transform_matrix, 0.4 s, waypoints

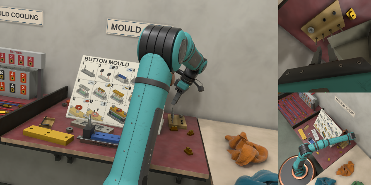R 799 121 106, -2 34 -94, -100 -7 0, 21. Base. Camera -396 -253 444, 87 42 -24, 46 -88 11
matrix: 0.066 -0.998 -0.023 0.799 -0.937 -0.070 0.341 0.121 -0.342 -0.001 -0.940 0.106; gripper: 0.021
base: 0.000 0.000 0.000

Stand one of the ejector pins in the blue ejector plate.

matrix: 0.064 -0.998 -0.028 0.800 -0.938 -0.070 0.341 0.122 -0.342 0.004 -0.940 0.093
